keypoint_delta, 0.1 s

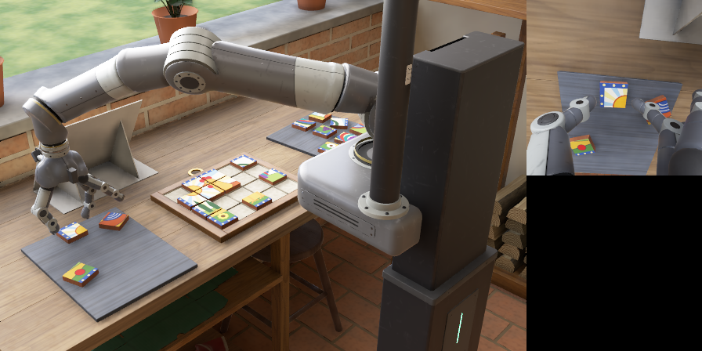R -474 846 1301, 0 100 0, 69 -1 73, 61, tips 0 -43 176, 30 125 157, 0 41 178, -30 124 157. Base. Camera 906, -1 49 87, 100 2 0

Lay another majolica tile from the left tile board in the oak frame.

R500504500497499497503499503t500500500i500500500m500500500r500499500 B500500500
